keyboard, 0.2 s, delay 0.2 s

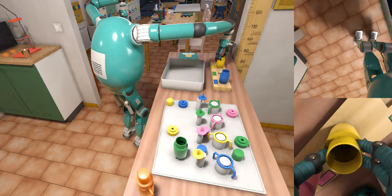R 551 543 1178, -1 100 0, -83 -1 -55, 35, tips 0 -26 144, 12 26 145, -12 26 145. L -231 377 1643, 1 100 0, 72 -1 -70, 126, tips 0 75 145, 12 -74 147, -12 -74 147. Base. Camera 1475, -4 61 79, 100 6 0

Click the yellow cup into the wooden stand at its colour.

R> x15
